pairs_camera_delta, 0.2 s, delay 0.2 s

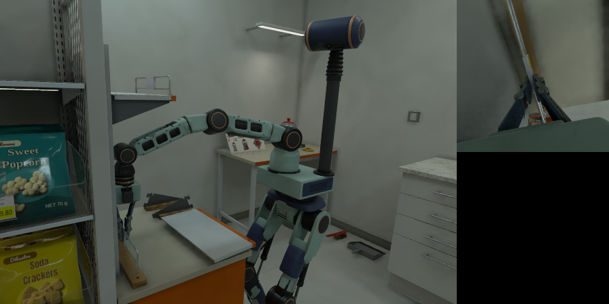R -359 281 985, -7 98 18, 82 -4 57, 7. Base. Camera 585, 3 -98 -20

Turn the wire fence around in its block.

position x=+1 y=+4 z=+0 rotation rx=+0.0 ry=-0.4 rz=-0.1 grip=-7 | base forward=+0 left=+0 turn_left=+0.0
